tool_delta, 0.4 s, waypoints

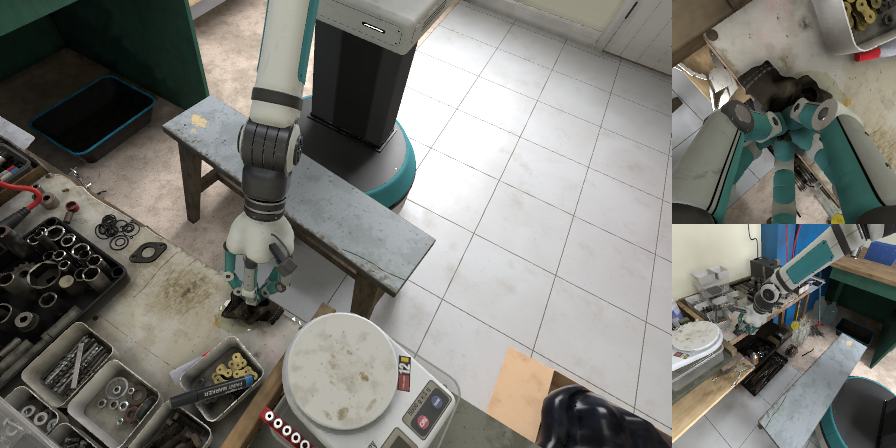R -79 601 253, -10 87 -48, -88 15 45, 3, tips 0 -7 142, 10 -5 144, 7 8 144, -6 9 144, -9 -5 144. Camera 1259, 7 83 55, 100 -9 0

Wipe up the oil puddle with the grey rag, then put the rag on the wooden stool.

R500509498499500502519t500519485i469512472m479474471r520473471l532513471
